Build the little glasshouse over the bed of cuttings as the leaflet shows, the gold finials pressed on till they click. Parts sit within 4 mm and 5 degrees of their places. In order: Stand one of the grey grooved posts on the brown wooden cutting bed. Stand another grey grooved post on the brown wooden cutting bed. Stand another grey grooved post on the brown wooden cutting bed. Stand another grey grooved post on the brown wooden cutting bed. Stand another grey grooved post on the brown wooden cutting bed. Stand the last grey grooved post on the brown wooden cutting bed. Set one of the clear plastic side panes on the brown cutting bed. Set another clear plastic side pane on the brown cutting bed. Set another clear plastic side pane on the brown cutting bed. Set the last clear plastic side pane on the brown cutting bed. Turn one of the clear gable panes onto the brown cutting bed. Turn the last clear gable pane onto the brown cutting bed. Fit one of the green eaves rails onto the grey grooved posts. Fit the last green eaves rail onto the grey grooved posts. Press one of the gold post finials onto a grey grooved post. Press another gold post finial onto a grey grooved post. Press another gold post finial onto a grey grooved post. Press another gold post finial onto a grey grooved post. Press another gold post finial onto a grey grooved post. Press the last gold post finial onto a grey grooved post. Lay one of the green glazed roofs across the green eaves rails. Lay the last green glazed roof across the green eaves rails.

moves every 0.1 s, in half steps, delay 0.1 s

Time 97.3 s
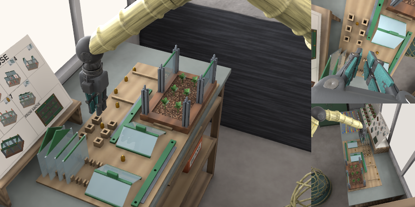C540 R451742530502600500590498457016e548615517

R438516409
R445532419
R454548432
R473552460
R490546485
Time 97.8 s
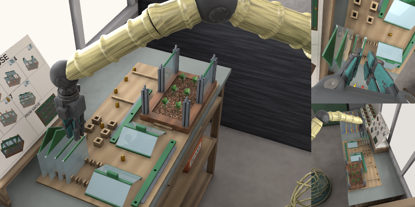C540 R435749507502600500590498457016e540633506

R499524498
hold
R500498500
hold
R501502502
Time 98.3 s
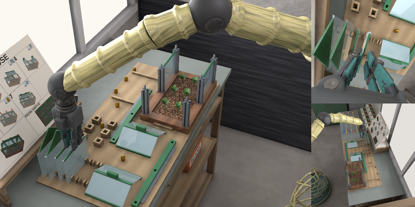C540 R434755505501600500590499457016e538638505

R499514503
R499528503
R500540500
R500542500
R502534499
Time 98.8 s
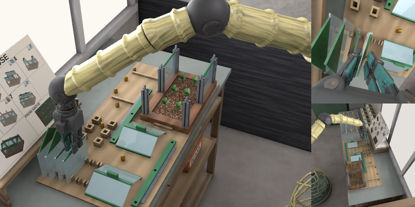C540 R434760506501600500590499457016e536641505

R500520500
R502510499
hold
hold
R500498500498500501484
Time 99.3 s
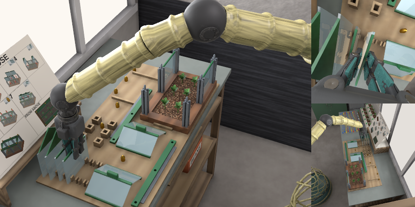C540 R434766506501600500590499457016e535644505

hold
hold
hold
hold
hold
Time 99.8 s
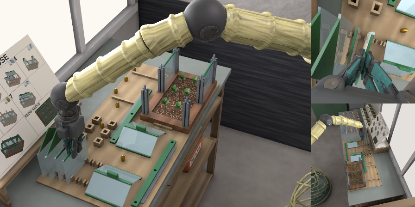C540 R434766506501600499590499457003e535644505

R500484500
R500464500
R503438501
R509420503e522446504
R527414518e533428509
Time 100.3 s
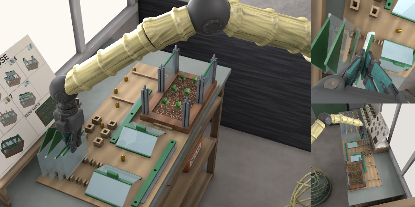C540 R434756506501600499590499457003e537639505

R550422534502500499500e542414512
R570436546
R581448551
R588460554
R590464557
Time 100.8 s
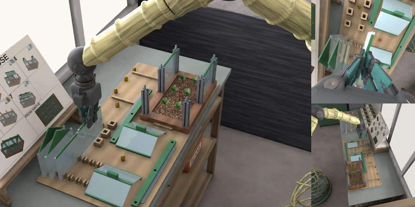C540 R451739516500600500591500458003e549616509

R591466559
R591468559
R590468557
R590468557
R591466559e561442536
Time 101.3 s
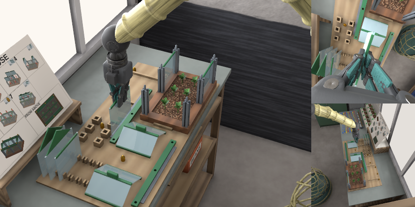C540 R475730531500600499591499458003e564596516

R593466558
R591468559
R590468557
R590468557
R590466557
